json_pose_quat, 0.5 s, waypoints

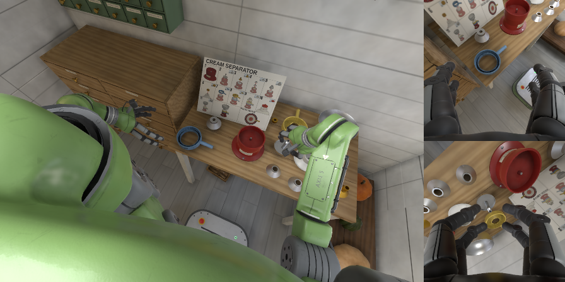R 502 -125 242, 37 14 -92, 47 82 31, 35, tips 18 -30 146, 18 21 145, -18 21 145, -18 -21 145. L 356 394 252, 47 -49 -73, -72 -69 -1, 126, tips 18 74 147, 18 -74 147, -18 -74 147, -18 74 147. Base. Camera 92 27 828, 44 19 -88, 40 -92 0
{"right": {"position": [0.502, -0.125, 0.242], "rotation": [0.163, 0.272, 0.941, 0.120], "gripper": 0.035, "thumb": [0.018, -0.030, 0.146], "index": [0.018, 0.021, 0.145], "middle": [-0.018, 0.021, 0.145], "ring": [-0.018, -0.021, 0.145]}, "left": {"position": [0.356, 0.394, 0.252], "rotation": [0.142, 0.854, -0.368, 0.339], "gripper": 0.126, "thumb": [0.018, 0.074, 0.147], "index": [0.018, -0.074, 0.147], "middle": [-0.018, -0.074, 0.147], "ring": [-0.018, 0.074, 0.147]}, "base": [0.000, 0.000, 0.000]}

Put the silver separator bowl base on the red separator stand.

{"right": {"position": [0.581, -0.153, 0.237], "rotation": [0.315, 0.022, 0.949, 0.008], "gripper": 0.040, "thumb": [0.018, -0.027, 0.146], "index": [0.018, 0.028, 0.147], "middle": [-0.018, 0.028, 0.147], "ring": [-0.018, -0.028, 0.147]}}
